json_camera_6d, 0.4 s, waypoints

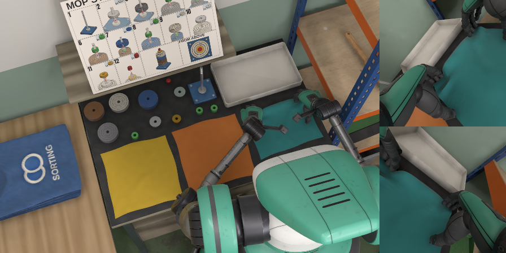R 420 -61 1863, 4 41 91, -31 -86 40, 80, tips 15 -1 124, 21 94 125, 4 95 125, -13 95 122, -28 96 107. L 241 -4 1846, 5 41 91, -9 91 -41, 80, tips 15 1 125, 21 -95 126, 4 -94 126, -13 -95 122, -28 -96 107. Base. Camera 1709, -4 -41 -91
{"right": {"position": [0.420, -0.061, 1.863], "rotation": [-0.949, 0.301, -0.092, -0.312, -0.862, 0.398], "gripper": 0.080, "thumb": [0.015, -0.001, 0.124], "index": [0.021, 0.094, 0.125], "middle": [0.004, 0.095, 0.125], "ring": [-0.013, 0.095, 0.122], "little": [-0.028, 0.096, 0.107]}, "left": {"position": [0.241, -0.004, 1.846], "rotation": [0.995, 0.065, -0.082, -0.093, 0.908, -0.409], "gripper": 0.080, "thumb": [0.015, 0.001, 0.125], "index": [0.021, -0.095, 0.126], "middle": [0.004, -0.094, 0.126], "ring": [-0.013, -0.095, 0.122], "little": [-0.028, -0.096, 0.107]}, "base": [0.000, 0.000, 0.000]}

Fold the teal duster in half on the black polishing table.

{"right": {"position": [0.420, -0.058, 1.869], "rotation": [-0.949, 0.301, -0.092, -0.313, -0.863, 0.398], "gripper": 0.080, "thumb": [0.015, -0.001, 0.124], "index": [0.021, 0.095, 0.125], "middle": [0.004, 0.095, 0.125], "ring": [-0.013, 0.095, 0.122], "little": [-0.027, 0.095, 0.107]}, "left": {"position": [0.241, -0.001, 1.851], "rotation": [0.994, 0.067, -0.081, -0.094, 0.908, -0.409], "gripper": 0.080, "thumb": [0.015, 0.001, 0.124], "index": [0.021, -0.095, 0.126], "middle": [0.004, -0.094, 0.126], "ring": [-0.013, -0.094, 0.122], "little": [-0.028, -0.095, 0.107]}, "base": [0.000, 0.000, 0.000]}
